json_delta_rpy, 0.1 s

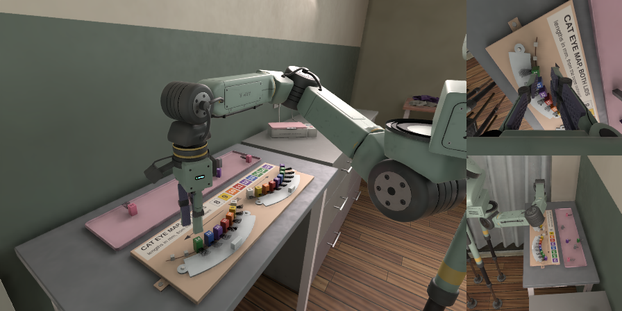R 570 213 65, 0 0 -100, 92 -39 0, 24. Base. Camera 243 509 391, 56 -74 -38, -79 -61 1

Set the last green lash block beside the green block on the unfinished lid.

{"arm": {"position": {"x": 17.8, "y": -19.7, "z": 0.3}, "rotation": {"roll": 0.0, "pitch": 0.0, "yaw": -9.6}}}
